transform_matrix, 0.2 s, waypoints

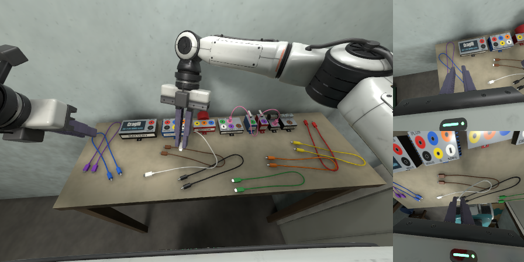R 408 33 975, -44 15 -89, -31 -95 -1, 12. L 411 291 1034, 47 0 -88, 0 -100 -1, 21. Base. Head -2 50. Camera 147 -3 1338, 65 -3 -76, -4 -100 0
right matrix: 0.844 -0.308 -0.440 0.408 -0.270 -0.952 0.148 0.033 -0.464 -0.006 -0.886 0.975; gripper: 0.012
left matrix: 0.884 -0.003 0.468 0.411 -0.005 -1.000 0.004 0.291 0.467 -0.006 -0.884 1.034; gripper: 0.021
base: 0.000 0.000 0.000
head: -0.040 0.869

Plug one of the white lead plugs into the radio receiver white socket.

right matrix: 0.927 -0.103 -0.361 0.411 -0.094 -0.995 0.042 0.013 -0.364 -0.004 -0.931 0.980; gripper: 0.000
left matrix: 0.884 -0.003 0.467 0.411 -0.005 -1.000 0.003 0.291 0.467 -0.005 -0.884 1.034
